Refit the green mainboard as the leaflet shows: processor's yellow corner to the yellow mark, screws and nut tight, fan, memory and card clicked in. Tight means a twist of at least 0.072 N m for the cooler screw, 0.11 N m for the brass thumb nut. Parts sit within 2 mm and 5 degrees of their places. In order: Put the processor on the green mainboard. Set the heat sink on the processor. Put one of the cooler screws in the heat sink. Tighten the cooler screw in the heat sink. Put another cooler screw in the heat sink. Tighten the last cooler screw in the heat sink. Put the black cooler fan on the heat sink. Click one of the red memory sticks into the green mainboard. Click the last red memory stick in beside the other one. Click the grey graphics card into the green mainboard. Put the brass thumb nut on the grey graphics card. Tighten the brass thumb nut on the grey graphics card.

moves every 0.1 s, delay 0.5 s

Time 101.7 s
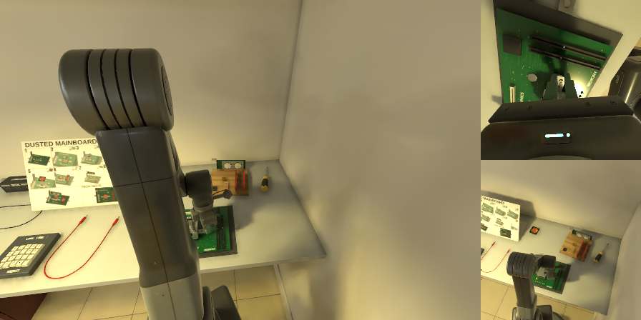C535 R468657362500600500566500425013e463519315

hold
hold
R500499499500500500497
hold
hold
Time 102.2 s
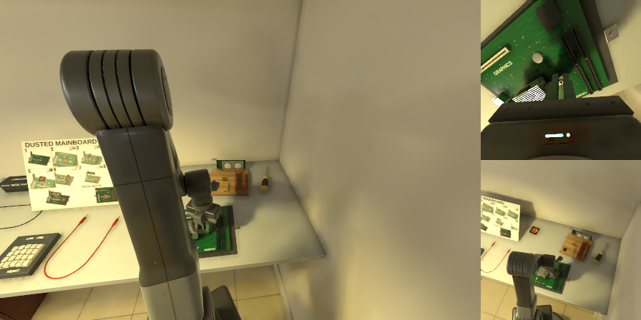C535 R467658363500600500595500468008e463519316

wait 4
R501499498500525500500
R502499497500550500500
R502499496500559500500
R502499496500559500500
R501499496500559500500
R500499495500560500500
R499499496500560500500
R498499496500559500500
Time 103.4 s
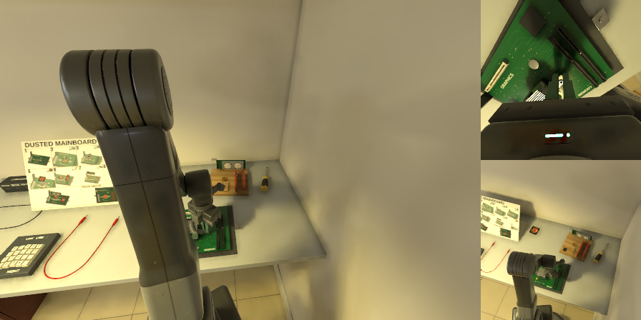C535 R468658363500600500570500428008e463519315

R498499496500559501500
R498499497500555501505
R498499498500534500500
R499499499500512500500
hold
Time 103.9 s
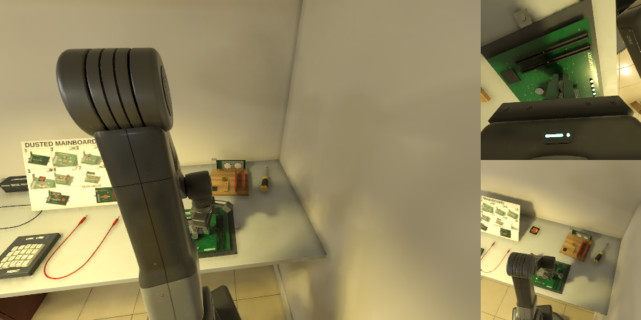C535 R468658361501600500466500406008e463519314

R500499500500496500500
R501499501500475500500
R502500501500453500500
R502500502500443500500
R501500503500441500500
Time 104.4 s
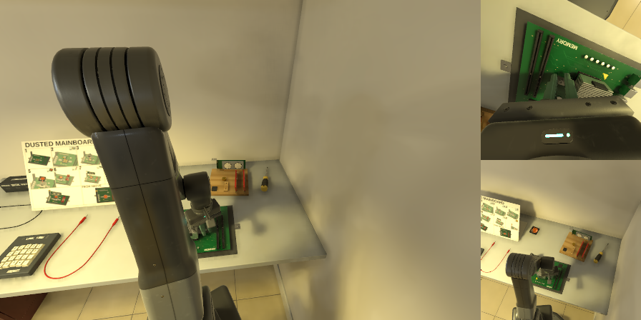C535 R467657360500600500416500445013e463519314

R500500503500440500500
R500500502500441500500
R499499502500441500500
R498499502500441499500
R498500502500441499500
